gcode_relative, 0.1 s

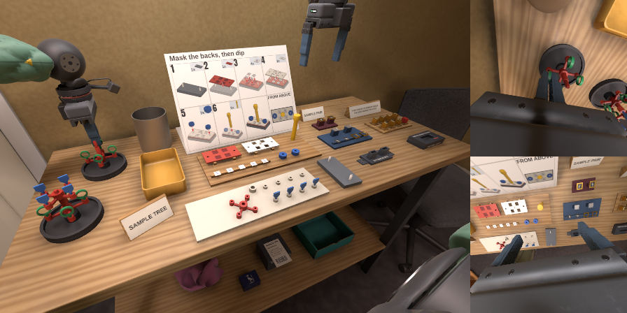R 574 -547 266, 0 0 -100, 0 -100 0, 110. L 775 45 75, 0 0 -100, -100 8 0, 5. Camera 137 -46 392, 71 -39 -58, -48 -88 0

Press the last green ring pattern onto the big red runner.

T2 G91 G1 X0.9 Y0.3 Z-1.2 A0.0 B0.0 C0.0 S0.0
